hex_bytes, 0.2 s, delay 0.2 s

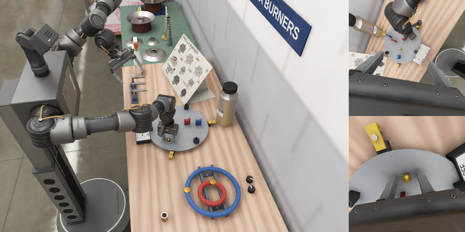R -47 1207 1006, 0 100 0, -97 0 25, 47. L -222 811 1092, 48 87 -14, -83 40 -39, 110. Base. Camera 2138, -1 71 70, 100 1 0

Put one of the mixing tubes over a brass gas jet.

8FD7EE70184C81E718923800800800800800800000800800800
